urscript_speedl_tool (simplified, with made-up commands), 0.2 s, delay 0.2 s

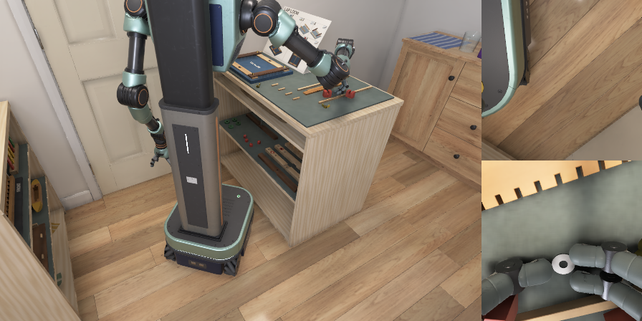R 472 672 1379, 0 100 0, 97 0 26, 12, tips 0 -15 129, 12 14 130, -12 14 130. L -415 1051 1249, -6 100 1, -96 -6 29, 126, tips 0 75 145, 12 -74 147, -12 -74 147. Base. Camera 1480, 0 62 78, 100 0 0

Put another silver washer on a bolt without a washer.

right: speedl(in_tool([0.000, 0.000, 0.000, 0.00, 0.00, 0.00]), a=5)
right: rq_move(243)
right: set_thumb([0.000, -0.007, -0.004])
right: set_index([0.000, 0.016, 0.001])
right: set_middle([0.000, 0.011, -0.004])
left: speedl(in_tool([0.000, 0.000, 0.000, 0.00, 0.00, 0.00]), a=5)
left: rq_move(0)
left: set_thumb([0.000, 0.000, 0.000])
left: set_index([0.000, 0.000, 0.000])
left: set_middle([0.000, 0.000, 0.000])
set_base([0.000, 0.000, 0.00])
